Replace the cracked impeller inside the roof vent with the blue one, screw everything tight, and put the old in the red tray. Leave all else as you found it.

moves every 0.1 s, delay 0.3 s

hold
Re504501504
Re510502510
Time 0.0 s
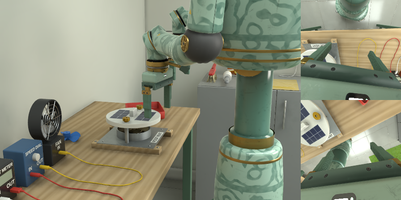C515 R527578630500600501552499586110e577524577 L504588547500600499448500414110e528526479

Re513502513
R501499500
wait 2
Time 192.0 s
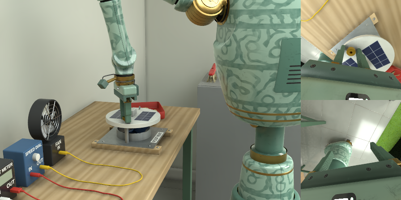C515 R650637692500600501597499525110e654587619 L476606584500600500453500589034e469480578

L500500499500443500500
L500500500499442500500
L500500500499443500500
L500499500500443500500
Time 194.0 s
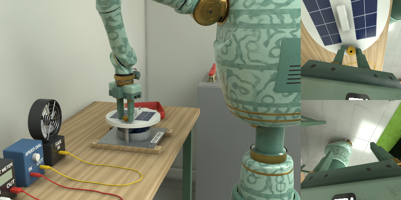C515 R650637692500600501597499525110e654587619 L476606584500600500573500431034e471487552

L501500500501559500500
L501500499500558500500
L501500499501558500500
L501500499501559500500
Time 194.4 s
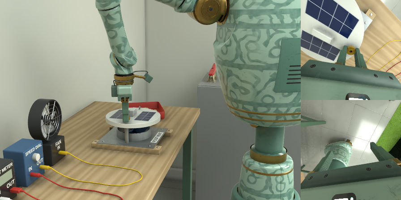C515 R650637692500600501597499525110e654587619 L476606584500600500494500400023e470485556

L500500498501559500500
L500500498500558500500
L500500498500558500500
L500500497500558500500
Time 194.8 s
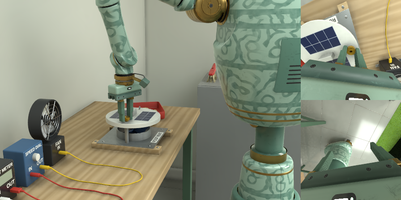C515 R650638692500600501597499525110e654587619 L476606584500600500419500442023e469483561

L499500497500558500500
L499500497500558500500
L499500497500559500500
L498500497500558500500
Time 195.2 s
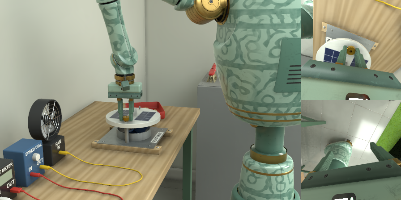C515 R650638692500600501597499525110e654587619 L477606585500600500404500526023e469481570

L498500497500558500500
L498500497500558501500
L498500498501558501500
L497500498501559500500
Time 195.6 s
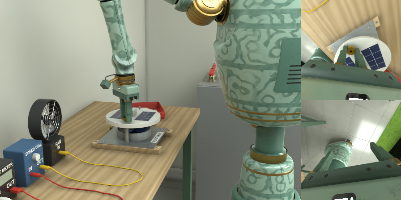C515 R651638692500600501597499525110e654587619 L477606584501600500460500592023e469480578

L497500498500559500500
L497500498501558501500
L498500499501558501500
L498500499501558500500
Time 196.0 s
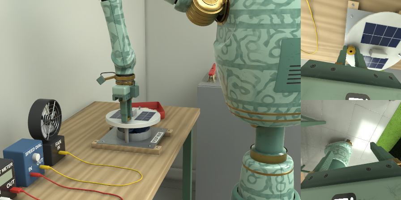C515 R651638692500600501597499525110e654587619 L477606584501600500556500583023e470479586

L498500499501558500500
L498500499501554500500
L498500499500534500500
L499500499500512500500
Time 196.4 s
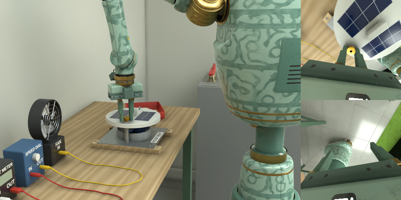C515 R650637692500600501597499525110e654587619 L477606584500600500600500509023e471480592

hold
hold
L499500499500475500511
L499500499500450500500
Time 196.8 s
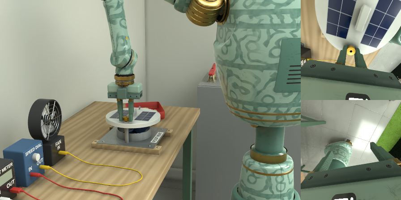C515 R650637692500600501597499525110e654587619 L477606584500600500598500479023e472480595

L500500500500441500500
L500499500500441500500
L500499500499442500500
L501500500499442500500
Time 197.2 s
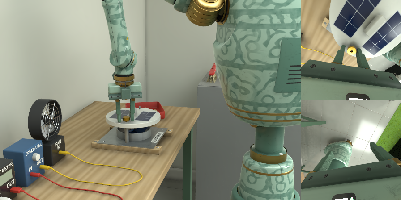C515 R650637692500600501597499525110e654587619 L476606584500600500596500526034e471480591

L500500500500442501500
L500500500500443501500
L500500500499443500500
L500499500499442500500
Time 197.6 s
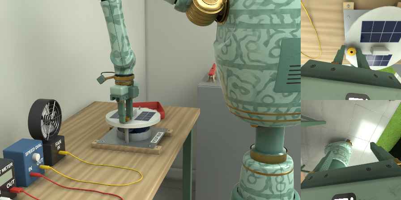C515 R650637692500600501597499525110e654587619 L476606584500600500529500596034e470479583

L500499500500442500500
L501500500500443500500
L501500499500443500500
L500500500499442500500
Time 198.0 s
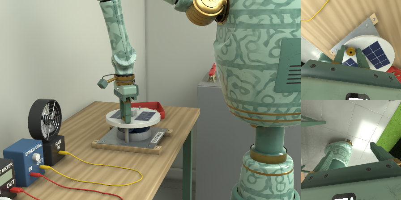C515 R650638692500600501597499525110e654587619 L476606584500600500444500583034e469480576

L500500500499442500500
L500499500500442500500
L501500500500443500500
L500500500500443500500
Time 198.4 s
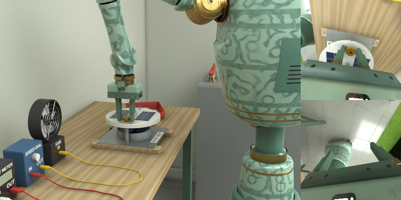C515 R650637692500600501597499525110e654587619 L476606584500600500402500519034e469481570

L500500500500442500500
L500500500499442500500
L500499500499442500500
L500499500500442500500
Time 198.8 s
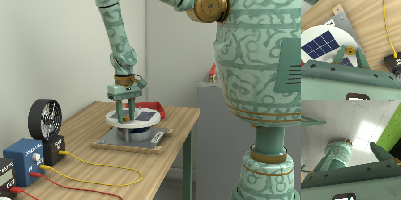C515 R650637692500600501597499525110e654587619 L476606584500600500431500428034e470484559

L501500500500442500500
L500500500500442500500
L500500500500442500500
L500500500500446500500
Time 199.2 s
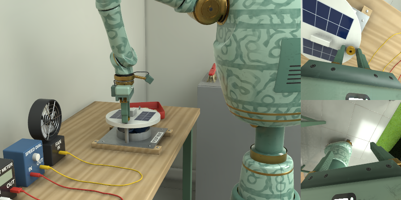C515 R650637692500600501597499525110e654587619 L476606584500600500501500400034e470485555

L500499500500467500500
L500499500500489500500
hold
L500500500500500500500
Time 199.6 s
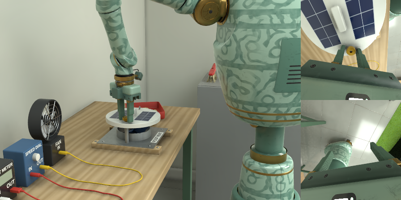C515 R650637692500600501597499525110e654587619 L476606584500600500573500432034e471487552

L500500500500504500466
L500500499500525500500
L500500499500547500500
L500500500500556500500
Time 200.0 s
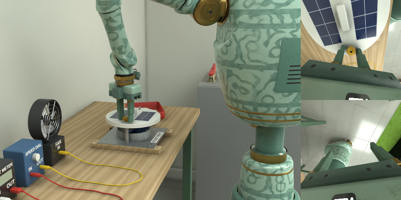C515 R650637692500600501597499525110e654587619 L476606584500600500576500435034e471487551

L500500500500558500500
L500500499501559500500
L500500499501559500500
L500499499501558500500
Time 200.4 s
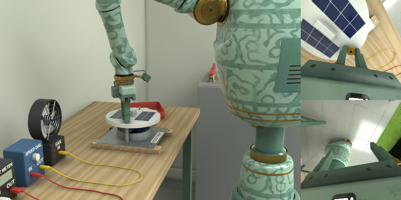C515 R650637692500600501597499525110e654587619 L476606584500600500517500401024e470486554

L500499499501558500500
L500499499501558501500e499496511
L500499499500558501500
L500499498500559500500
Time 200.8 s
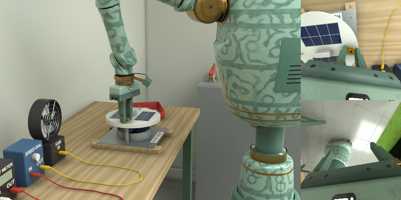C515 R650638692500600501597499525110e654587619 L476606584501600500434500425024e470484560

L499499498500558500500
L499499498500558500500
L499499498500559500500
L499499498500558501500
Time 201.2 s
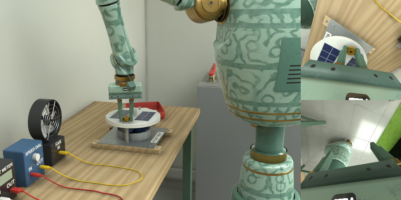C515 R650638692500600501597499525110e654586619 L477606584500600501400500505024e469482566

L499499498500558501500
L499499498500558501500
L499499498500558501500
L499499498500559500500
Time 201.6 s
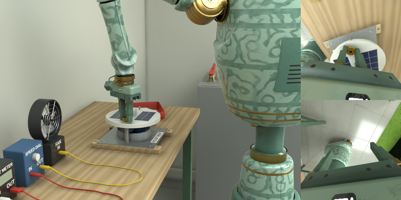C515 R650637692500600501597499525110e654586619 L477606584500600501450500587024e469480576

L500499498500559500500
L500499498500558500500
L499499498500558500500
L499499498500558500500
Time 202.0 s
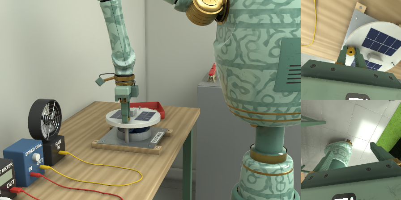C515 R650638692500600501597499525110e654586619 L477607584500600500536500593023e469480583

L499499497501558500500
L499499497501558500500
L499499497500554500500
L499499497500533500500
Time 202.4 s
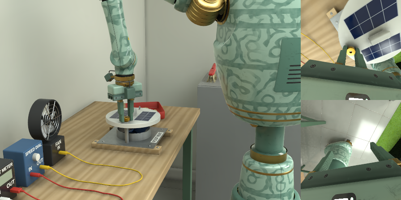C515 R651638692500600501597499525110e654586619 L477607585500600500595500531023e470480590

L499499497500511500500
hold
hold
L499499497500475500511
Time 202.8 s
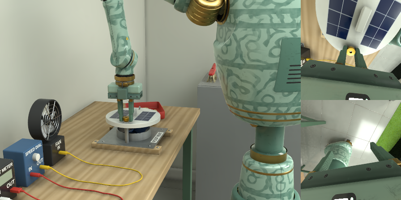C515 R650638692500600501597499525110e654586619 L477607585500600500598500479023e471480594

L499499497499450500500
L499499499500442500500
L500500501500442500500
L501500501499442500500
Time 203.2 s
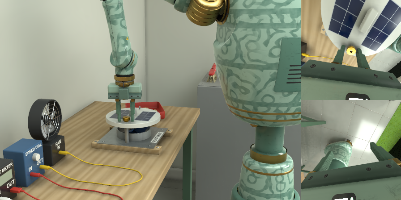C515 R650637692500600501597499525110e654586619 L476606584500600500599500516034e471480590

L500500500499442500500
L500499499500442500500
L500499499500442501500
L501500500499442500500
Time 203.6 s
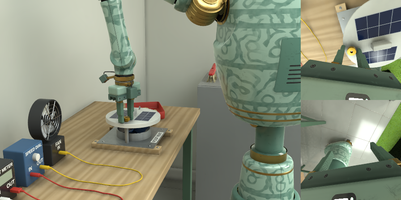C515 R650638692500600501597499525110e654586619 L476607584501600500550500587034e470480584

L501500500499442500500
L500500500499443500500
L500500500500443500500
L500500500500442500500
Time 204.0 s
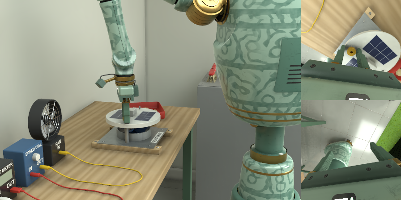C515 R650637692500600501597499525110e654586619 L476606584500600500474500596034e469480579

L500499500500442500500
L500499500499443500500
L501500500499443500500
L500500500500443500500
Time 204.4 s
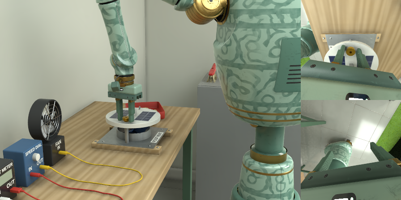C515 R650637692500600501597499525110e654586619 L476606584500600500408500540034e469481571

L500500500500442500500
L500500500499442500500
L500500500499442500500
L501500500500442500500
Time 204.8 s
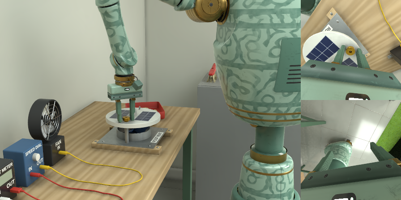C515 R650637692500600501597499525110e654586619 L476606584500600500411500455034e469483563

L501500499500442500500
L500499499500442500500
L500499500500442500500
L500500500500442500500
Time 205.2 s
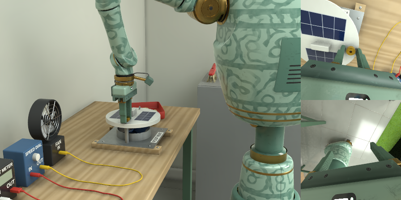C515 R650637692500600501597499525110e654586619 L477607584500600500490500401034e470486555

L500500500499446500500
L500499500500466500500
hold
L500500500500499500500
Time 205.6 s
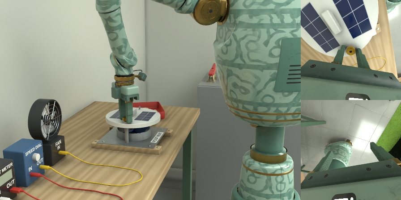C515 R650637692500600501597499525110e654586619 L476606584500600500562500421034e471487552

hold
hold
L500499500500525500466
L500499500500549500500
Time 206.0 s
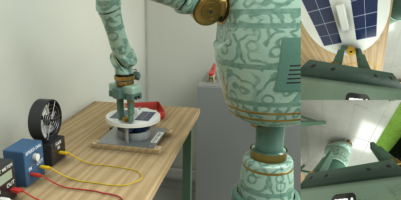C515 R650637692500600501597499525110e654586619 L476606584500600500576500435034e471487551

L500500500500558500500
L500500500501558500500
L500500500501558500500
L500500499501558500500
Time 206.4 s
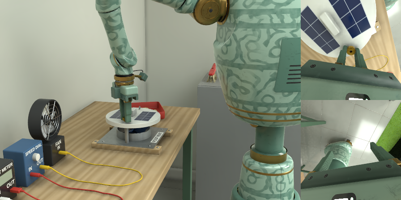C515 R650637692500600501597499525110e654586619 L476606584500600500527500404023e470486554

L500500499501559500500e500497507
L500500499501559500500
L500500499501558500500
L500500498501558500500
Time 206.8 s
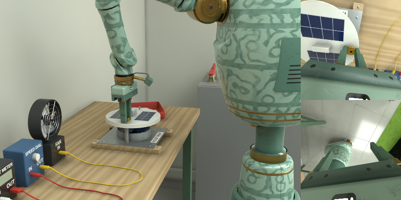C515 R650638692500600501597499525110e654587619 L476606584500600500442500418023e470484558

L500500498500558500500
L500500498500558500500
L499500498500558500500
L499500497500559500500
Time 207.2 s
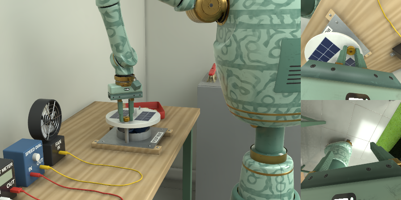C515 R650638692500600501597499525110e654587619 L477607584500600500400500493023e469482565

L499500497500559500500
L498500498500558500500
L498500498501558500500
L498500498501558500500
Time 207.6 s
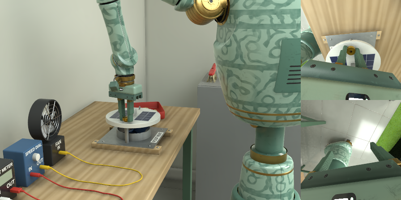C515 R651638692500600501597499525110e654587619 L477607584500600500425500566023e469481571

L498500498500558501500
L498500498501559501500
L498500498501558501500
L498500498501558501500
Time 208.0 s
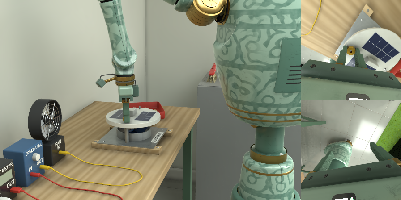C515 R650638692500600501597499525110e654587619 L477607584501600500514500599023e469480581

L498500499501558500500
L498500499500558500500
L498500499501558500500
L498500499501554500500
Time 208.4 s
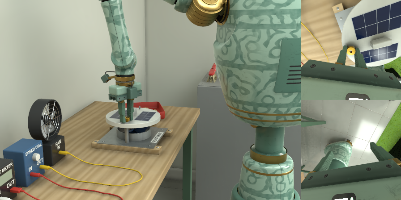C515 R650638692500600501597499525110e654587619 L477607584500600500580500560023e470480585

L499500499500534500500
L499500499500512500500
hold
hold
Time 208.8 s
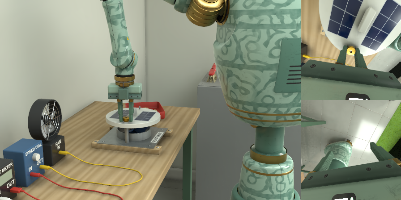C515 R650638692500600501597499525110e654587619 L477607584500600500599500484023e471480592

L499499499500475500511
L499500499500451500500
L499500499500443500500
L500499499500443500500
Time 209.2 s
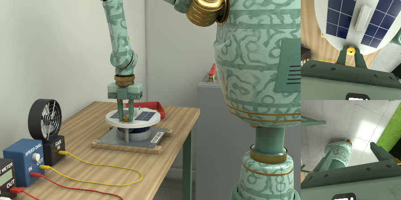C515 R650638692500600501597499525110e654587619 L477607584500600500599500483023e471480593

L501499500499443500500
L501500501499443500500
L500500500500444500500
L500500500500444500500
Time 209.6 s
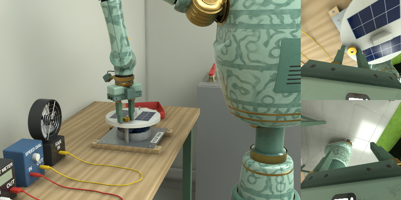C515 R650637692500600501597499525110e654587619 L476607584500600500569500572034e470480584

L500500500499444500500
L500499500499444500500
L500499500499444501500
L500500500500443500500
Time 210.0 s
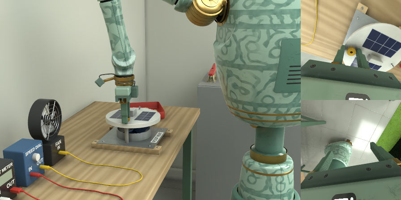C515 R650637692500600501597499525110e654587619 L476607584501600500500500600034e469480580

L500500500500444500500
L500500500499444500500
L501500500499444500500
L501500500500444500500
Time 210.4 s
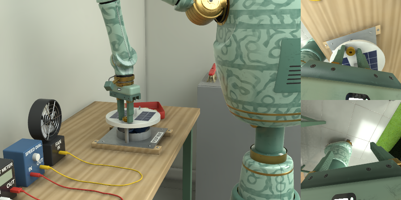C515 R650637692500600501597499525110e654587619 L476607584500600501424500564034e469481573

L501500499500444500500
L500499499500443500500
L500499500499443500500
L500500501499444500500
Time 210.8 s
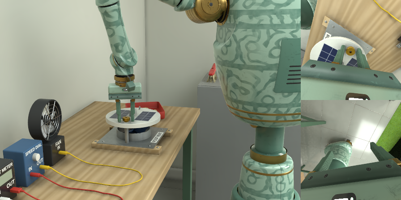C515 R650637692500600501597499525110e654587619 L476607584500600500401500484034e469483564

L500500500500444500500
L500500500500443500500
L500500500500443500500
L500500500500447500500
